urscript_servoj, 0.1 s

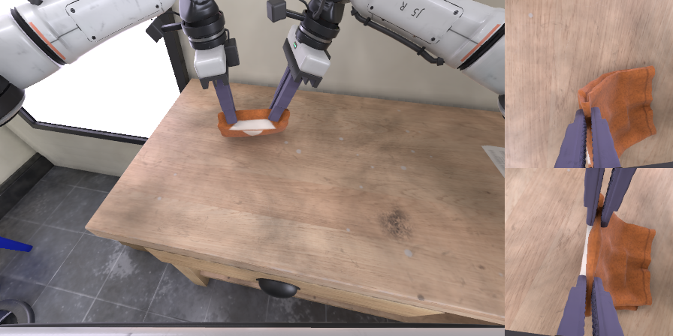R joints 91 22 -79 70 -81 87 -46, 557 -51 276, 0 32 -95, 100 8 3, 9. L joints 92 18 -79 72 91 -93 -31, 549 50 275, 4 -15 -99, 100 8 3, 8. Torso joints 351. Base. Head 0 52. Camera 145 0 592, 62 0 -79, 0 -100 0
servoj([1.5900, 0.3831, -1.3748, 1.2249, -1.4102, 1.5216, -0.7984]) # right
rq_move(238) # right
servoj([1.6079, 0.3091, -1.3745, 1.2609, 1.5924, -1.6305, -0.5348]) # left
rq_move(239) # left
set_torso([0.351])
set_base([0.000, 0.000, 0.0000])
set_head([0.0014, 0.9067])

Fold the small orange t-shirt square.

servoj([1.6506, 0.3388, -1.3826, 1.1248, -1.3686, 1.5743, -0.8433]) # right
rq_move(242) # right
servoj([1.6531, 0.2694, -1.3552, 1.1695, 1.6159, -1.6787, -0.5666]) # left
rq_move(241) # left
set_torso([0.346])
set_head([0.0025, 0.9065])
